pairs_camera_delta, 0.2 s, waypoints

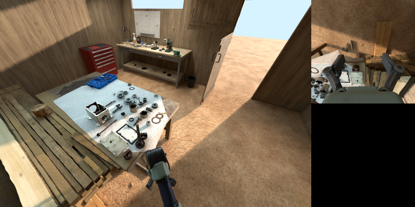R 0 403 627, 0 77 63, -56 53 -64, 96. Base. Camera 1756, 0 -77 -63

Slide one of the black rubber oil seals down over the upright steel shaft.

grip=-18
